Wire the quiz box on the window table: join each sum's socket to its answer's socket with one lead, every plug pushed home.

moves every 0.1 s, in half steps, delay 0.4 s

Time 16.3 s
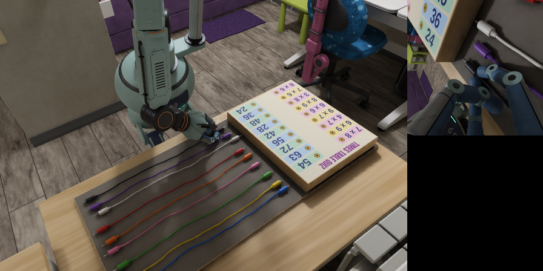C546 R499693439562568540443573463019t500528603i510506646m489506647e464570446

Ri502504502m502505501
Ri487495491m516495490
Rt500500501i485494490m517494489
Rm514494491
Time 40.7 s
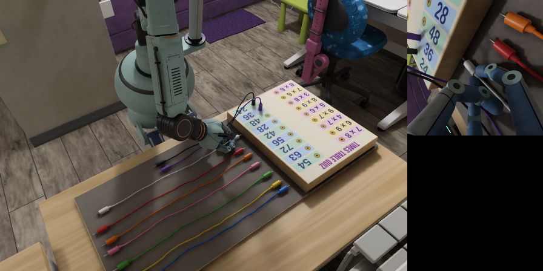C546 R511693429561568541444573461017t500528601i509504646m490504646e470574444

Ri487499493
hold
Rt500500499
hold
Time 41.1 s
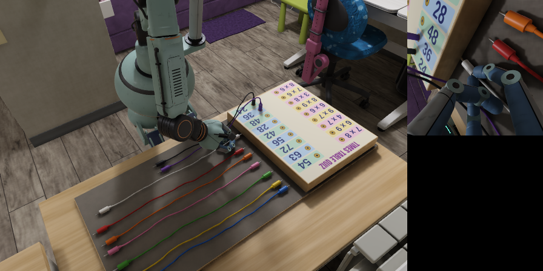C546 R511694429560568541444573461014t500528602i508501644m492501644e470574444

hold
R502476501
R507452503499500504500
R512438507489498517500
R517430511479498532500
R521436515474500541500
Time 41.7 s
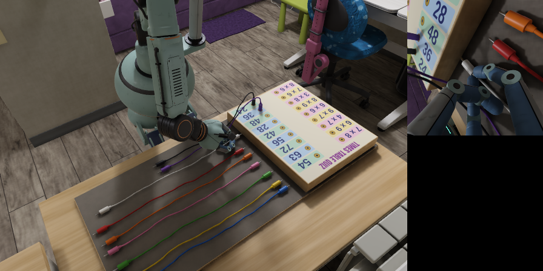C546 R512692429561568541443573461014t500528601i508501644m492501644e470573445

R527446517471500546500
R532452518468500549500
R538456520467500548500
R544462523467500548500
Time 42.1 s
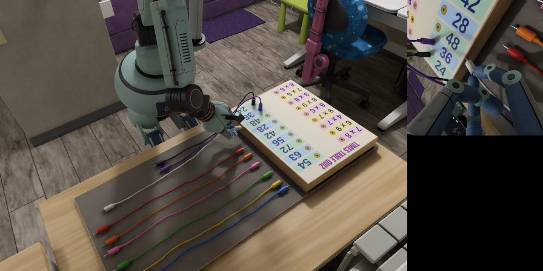C546 R514679431544584531430554453014t500528601i508502644m492502644e471558463

R547472525468500549500
R548482526468500549500
R550490528467500548500
R551498529467500548500
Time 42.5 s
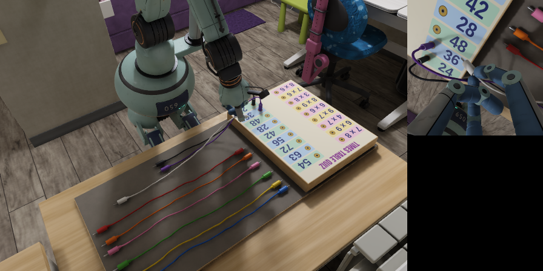C546 R521670435510599508418513444014t500528601i508502644m492502644e473551480

R553502530467500548500
R550504530467502548500
R550508530465502549500
R548514529469500547500
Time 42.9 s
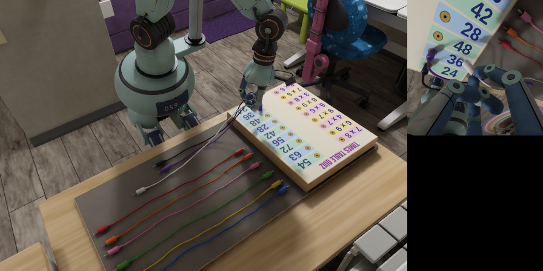C546 R531667440474595483422469446014t500528601i508502644m492502644e486555481

R545518527473500543500
R530524520482500529500
R512528507493500512500
R502520501
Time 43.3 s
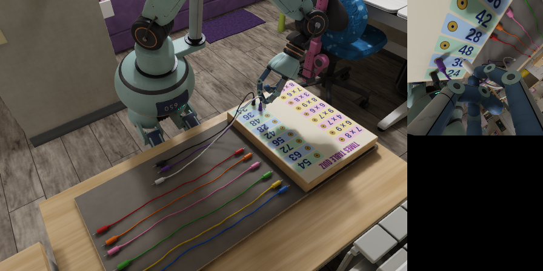C546 R542667446444573462439432459014t500528601i508502644m492502644e509569484

hold
R498500499500500500500
R498500499
hold
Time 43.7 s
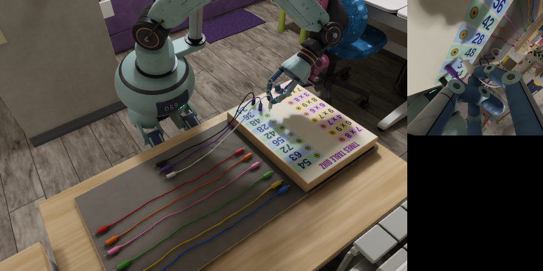C546 R546672449435562456449421465014t500528601i508502644m492502644e520579485

hold
hold
R496510499505500494500
R490518497509500489500
R487518497506500492500
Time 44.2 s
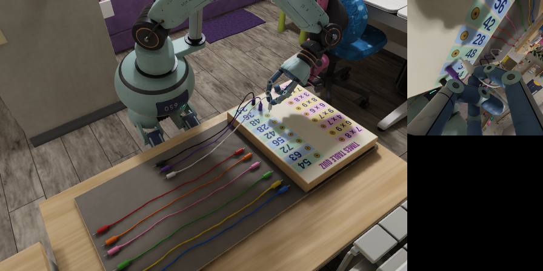C546 R546672449435562456449421465014t500528601i508502644m492502644e520579485

R488516498
R494514501
R497510500
R500506500
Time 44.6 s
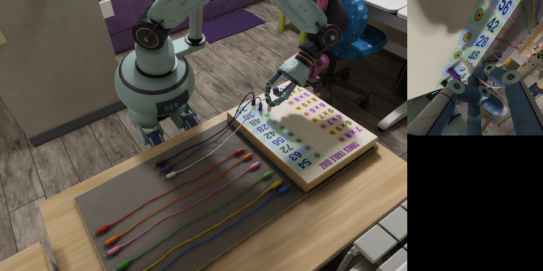C546 R544674448438566458445425462014t500528601i508502644m492502644e518577484

hold
hold
R500504500
hold
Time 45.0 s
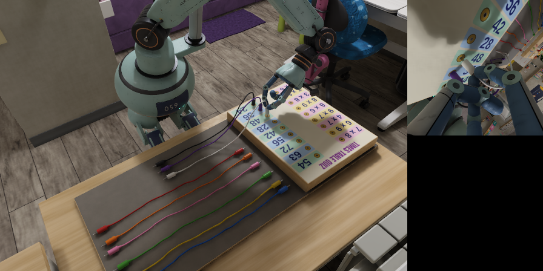C546 R543677448438567459445426462014t500528601i508503644m492502644e518578484

hold
R503510500
R507516501
R506518502
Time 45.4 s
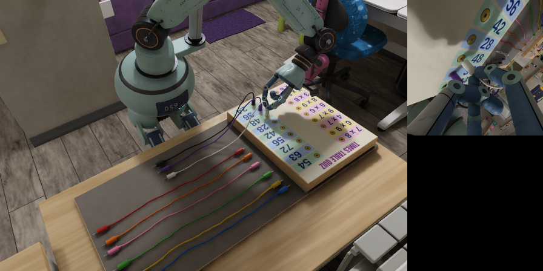C546 R543677448438567459445426462014t500528601i508503644m492503644e518578484

R503520503
R504522501
R504518501t500500501
R503514503
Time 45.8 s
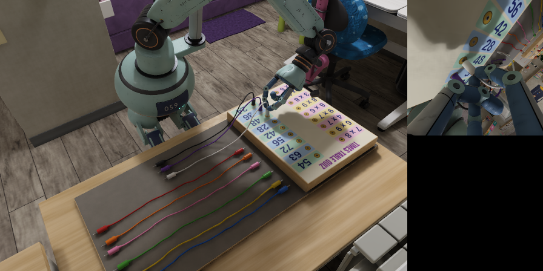C546 R544678448438567459445425462015t500528601i508505644m492504644e519580484

Ri487491492m513492492
R497500497t500500499m513491492
R494488495m513490492
R495490496i487493492m513493492
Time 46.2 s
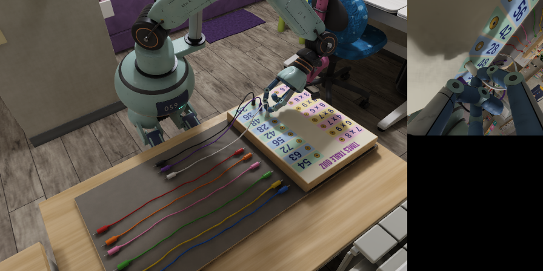C546 R545680449438566458445425462018t500528602i508508645m492508645e521581484

hold
hold
Rt500500501i506503501m496502500
Ri510506502m493504499
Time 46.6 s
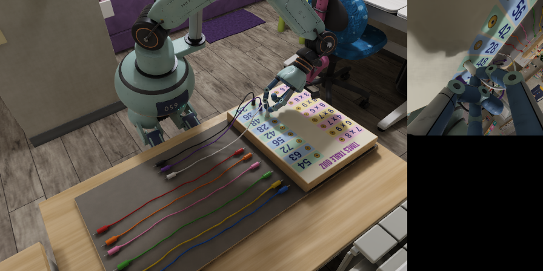C546 R544679448438567459445426462014t500528601i508502644m492502644e519580484

Ri513508502m491506499
Ri506504502m495504501
Ri497500501m501501503
Rt500500499i493498501m505499503
Ri493498500m505499502
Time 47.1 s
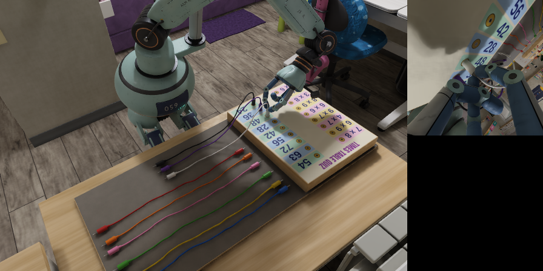C546 R544679448438567459445426462021t500528602i514506645m488504643e519579484

hold
Rm502500501
hold
Rt500500501
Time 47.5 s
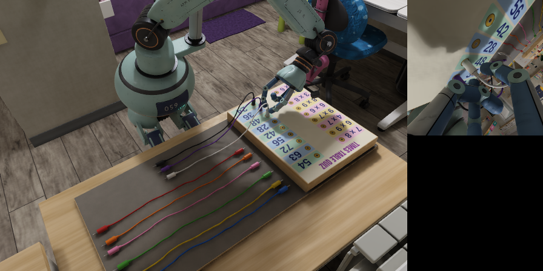C546 R544679448438567459445426462023t500528602i514507647m487506646e519579484

hold
R502496501
R511482506
R516464508501500498500
R506442499505500491500t500500499
R488432483512500482500
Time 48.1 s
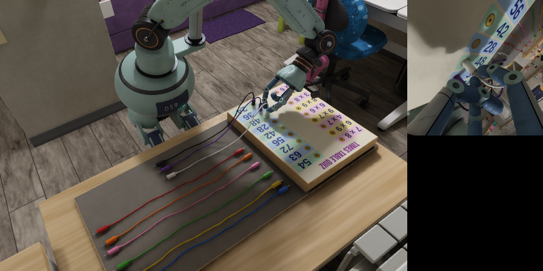C546 R544679448438567459445426462019t500528602i511506646m489506647e519579484

R471444463522500469500
R458470450527500460500
R452484445529502454500t500500501
R450490447529502454500
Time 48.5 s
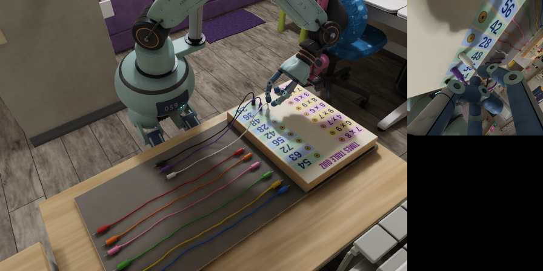C546 R546669449442571461442430460019t500528602i511506646m490506647e512571484

R449492446532500454500
R450496447532500454500
R450502444531500453500
R449506443531500453500
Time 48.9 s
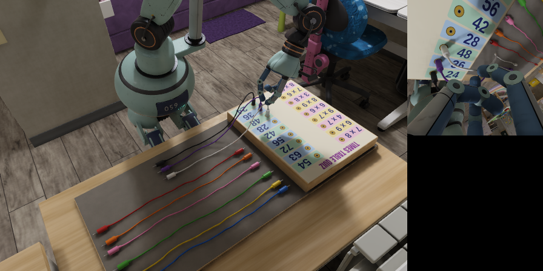C546 R538664439467592478424460449019t500528602i511506646m490506647e490557480

R450514444529500454500t500500499
R455524448529500454500
R458534453532500454500
R461542456532500454500
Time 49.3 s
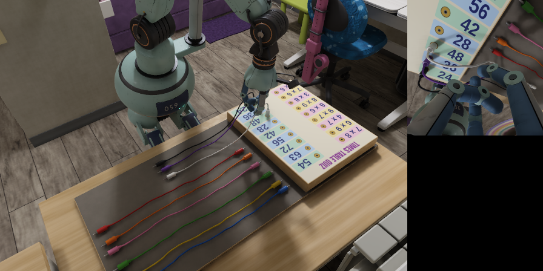C546 R527664428501600501417501444019t500528602i511506646m490506647e476553477

R466552462529500454500
R470560468528500453500t500500501
R476564475522500464500
R482564480516500477500
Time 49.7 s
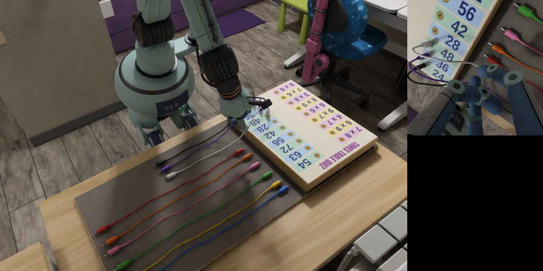C546 R519669418534591524424541449019t500528601i511506646m490506647e472559462

R490552490507500488500
R494536495
R497518497500500500500t500500499
hold
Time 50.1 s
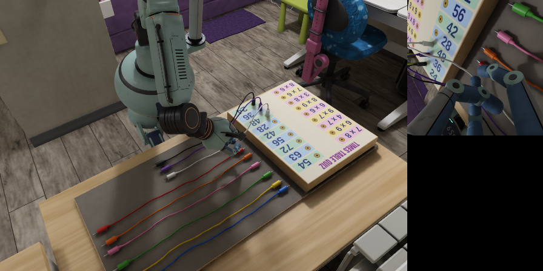C546 R513682411558571539441570460019t500528602i511506646m490506647e469575443

hold
hold
R506512521500502500500
R511522537t500500501
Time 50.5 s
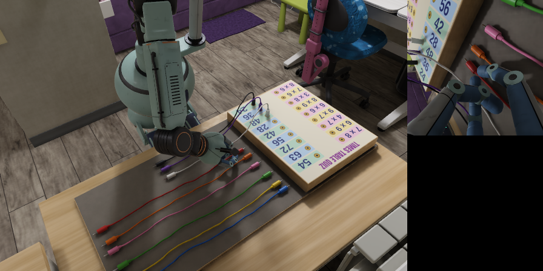C546 R512688410561568541444573462019t500528602i511506646m490506647e469579439

R509522528
R502516510
R500516500
R500514500i499499501
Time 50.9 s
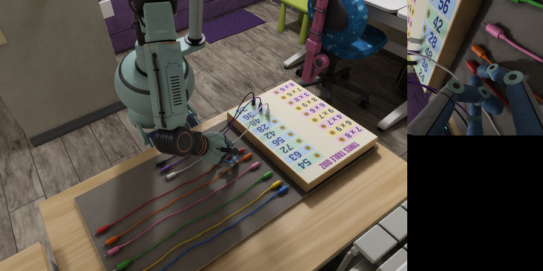C546 R513690414561568540443573462019t500528601i511506646m490506647e469578440

R500508500t500500499i499500501
R502506501i499503503m500504501
Ri499506503m501507501
Ri500510503m501510502
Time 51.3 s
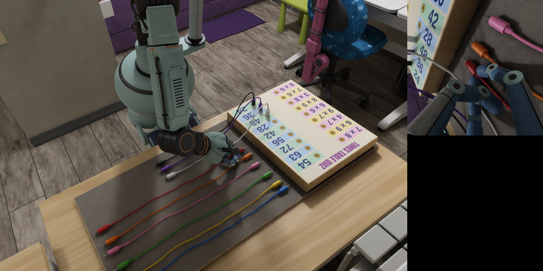C546 R514693415561568540443573462017t500528602i510504646m490503646e470580439

Ri501513502m501512502
Rt500500501i491503495m510503496
Ri486497491m516496490
hold
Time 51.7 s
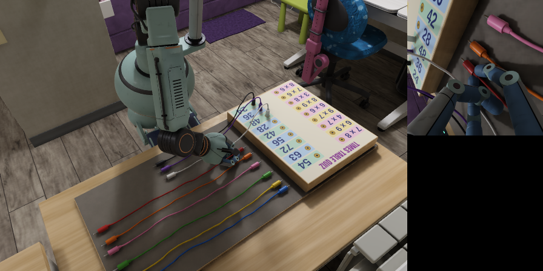C546 R514693415561568540443573462017t500528601i509503647m489504646e470580439

Ri489498494m513497492
Ri490500495m513499494
Rt500500499m512500494
Ri490501496
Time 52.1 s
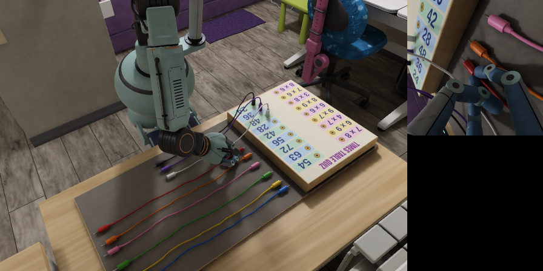C546 R514694415561568540443573462014t500528602i508502644m491502644e470580439

hold
Rm512500495
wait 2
R503482503
R507460503499500502500
R512440507493500512500
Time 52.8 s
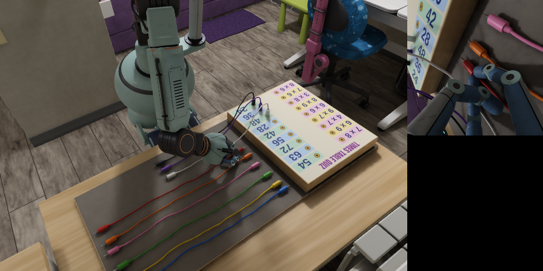C546 R514694415561568540443573462014t500528601i508502644m492502644e470580439

R517432511483500525500
R523436516477500535500
R526446519474500541500
R530452520472500544500
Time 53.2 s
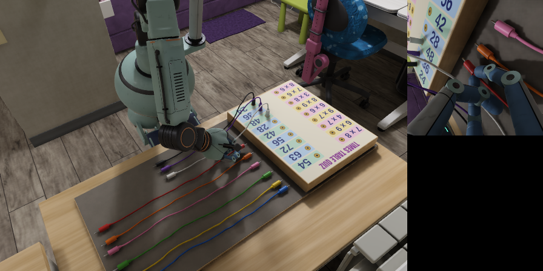C546 R515686416558571539440570461014t500528601i508503645m492503645e470574445

R535456523471498546500
R540464527472498544500
R544470531470500543500
R546480532469500544500
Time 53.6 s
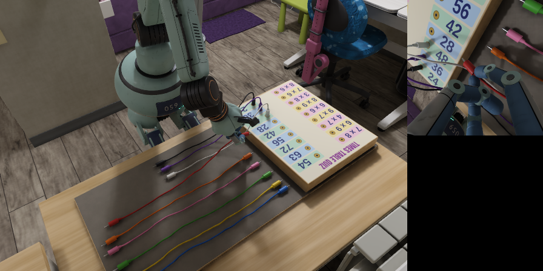C546 R520675419534591523424541450014t500528601i508503645m492503645e474559464

R546486532471500546500
R549492532472500544500
R549498532469500544500
R548502533469500544500
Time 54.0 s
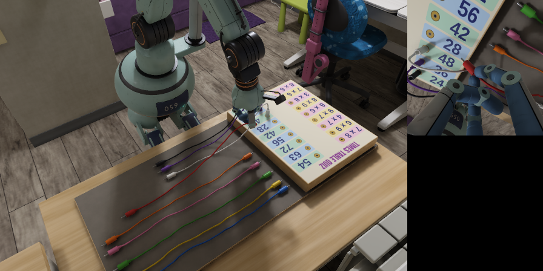C546 R528668425502600501417502444014t500528601i508503645m492503645e479555475

R548504533470500543500
R548506533471500546500
R548508533472500544500
R548514533473500540500
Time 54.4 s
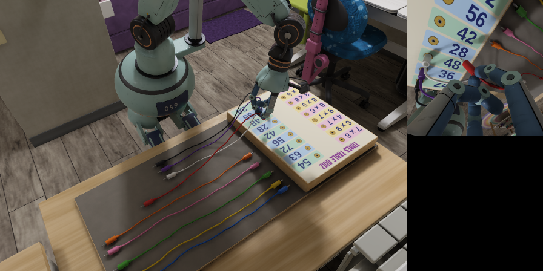C546 R537667432469593479423463448014t500528601i508503645m492503645e493560477

R542518531478500534500
R526524521487500523500
R509526508
R500516500499500502500
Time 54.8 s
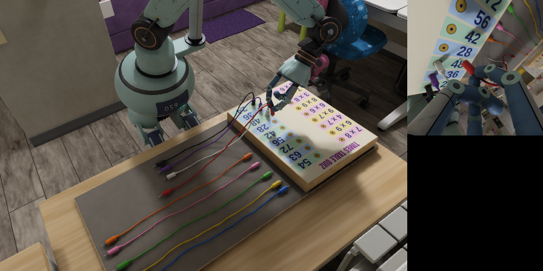C546 R547668438442572461440431460014t500528601i508503645m492503645e514575481

hold
hold
hold
hold
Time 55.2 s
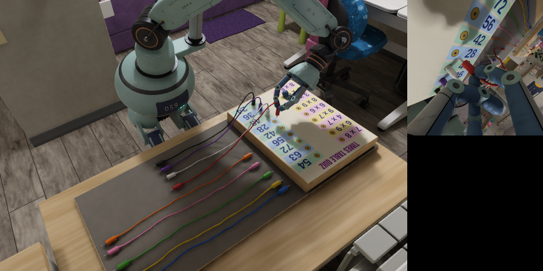C546 R551672441436563457448423465014t500528601i508503645m492503645e521583482

R497510500499504494500
R494518501499506492500
R490518500499504494500
R488514498
R493512499
